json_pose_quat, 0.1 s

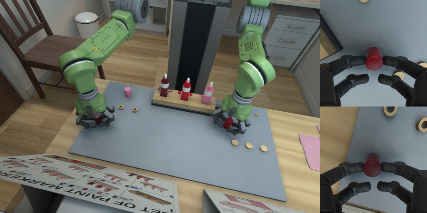R 572 -290 770, 0 0 -100, -39 92 0, 22, tips 19 -20 129, 18 17 129, -18 13 127, -18 -12 127. L 471 171 770, 0 0 -100, 45 89 0, 23, tips 18 20 131, 18 -19 130, -18 -15 130, -18 16 130. Base. Camera 913 -11 1326, -65 -11 -76, -21 98 4
{"right": {"position": [0.572, -0.290, 0.770], "rotation": [0.000, 0.199, -0.980, 0.001], "gripper": 0.022, "thumb": [0.019, -0.020, 0.129], "index": [0.018, 0.017, 0.129], "middle": [-0.018, 0.013, 0.127], "ring": [-0.018, -0.012, 0.127]}, "left": {"position": [0.471, 0.171, 0.770], "rotation": [0.001, -0.234, -0.972, 0.000], "gripper": 0.023, "thumb": [0.018, 0.020, 0.131], "index": [0.018, -0.019, 0.130], "middle": [-0.018, -0.015, 0.130], "ring": [-0.018, 0.016, 0.130]}, "base": [0.000, 0.000, 0.000]}

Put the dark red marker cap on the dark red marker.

{"right": {"gripper": 0.006, "thumb": [0.019, -0.013, 0.128], "index": [0.018, 0.010, 0.127], "middle": [-0.018, 0.010, 0.127], "ring": [-0.018, -0.009, 0.127]}, "left": {"gripper": 0.020, "thumb": [0.018, 0.019, 0.131], "index": [0.018, -0.016, 0.130], "middle": [-0.018, -0.016, 0.131]}}
